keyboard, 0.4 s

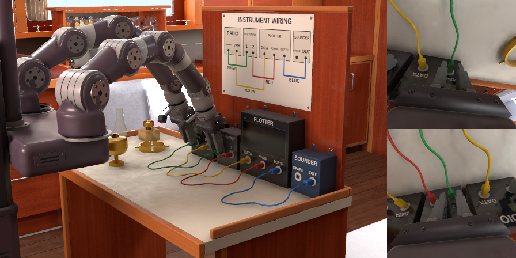R 73 491 1835, 27 94 20, -59 0 81, 25. L -20 491 1955, 27 94 20, -58 0 82, 25. Base. Camera 1398, 0 23 97, 100 1 0

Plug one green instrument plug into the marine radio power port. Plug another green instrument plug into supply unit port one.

R> a13 r57 s39 z24 L> a27 r57 s18 z24
